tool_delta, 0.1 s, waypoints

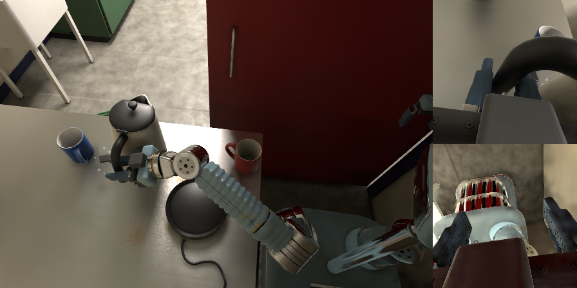R 729 769 588, 0 100 0, 99 0 -13, 94. L -269 630 327, -94 32 7, 5 -8 100, 31. Camera 1666, 0 84 54, 100 0 0

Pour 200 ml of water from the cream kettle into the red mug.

R500500500500500500500 L505501496498500495469
